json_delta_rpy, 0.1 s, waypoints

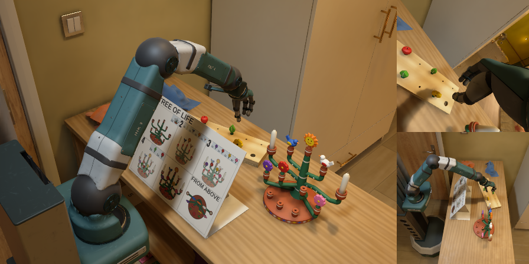R 693 135 192, 3 -4 -100, 97 25 2, 31, tips 15 24 124, 21 70 125, 4 70 125. Base. Camera -211 -673 1015, 52 60 -60, 76 -65 1

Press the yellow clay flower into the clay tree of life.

{"arm": {"position": {"x": 2.4, "y": 12.2, "z": -65.9}, "rotation": {"roll": -2.8, "pitch": -1.5, "yaw": 4.5}, "thumb": {"thumb_x": 0.1, "thumb_y": 0.0, "thumb_z": 0.0}, "index": {"index_x": 0.0, "index_y": 1.0, "index_z": 0.1}}, "base": {"forward": 0.9, "left": 0.0, "turn_left": 0.0}}
